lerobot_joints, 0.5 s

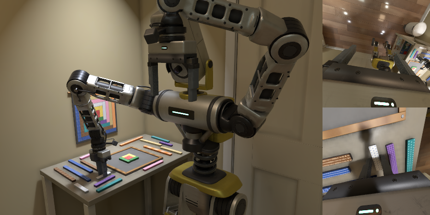R joints 117 35 133 121 -90 -32 35, 155 -462 19, -1 11 -99, -3 99 11, 28. L joints 159 31 -124 86 -36 105 -137, 359 184 510, 0 0 -100, 0 -100 0, 110. Torso joints 471. Base. Camera 851 624 628, -70 -68 -22, -69 72 -3
{"right_j1.pos": 117.1, "right_j2.pos": 34.6, "right_j3.pos": 132.9, "right_j4.pos": 120.9, "right_j5.pos": -90.1, "right_j6.pos": -32.0, "right_j7.pos": 34.9, "right_grip.pos": 26, "left_j1.pos": 159.5, "left_j2.pos": 31.4, "left_j3.pos": -124.3, "left_j4.pos": 85.6, "left_j5.pos": -35.8, "left_j6.pos": 105.5, "left_j7.pos": -136.5, "left_grip.pos": 100, "t1.pos": 470.7, "forward.pos": 0.0, "left.pos": 0.0, "turn_left.pos": 0.0}

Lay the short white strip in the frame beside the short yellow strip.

{"right_j1.pos": 119.6, "right_j2.pos": 31.9, "right_j3.pos": 128.9, "right_j4.pos": 123.0, "right_j5.pos": -93.2, "right_j6.pos": -34.3, "right_j7.pos": 37.1, "right_grip.pos": 0, "left_j1.pos": 159.5, "left_j2.pos": 31.5, "left_j3.pos": -124.3, "left_j4.pos": 85.6, "left_j5.pos": -35.9, "left_j6.pos": 105.5, "left_j7.pos": -136.5, "left_grip.pos": 100, "t1.pos": 470.7, "forward.pos": 0.0, "left.pos": 0.0, "turn_left.pos": 0.0}
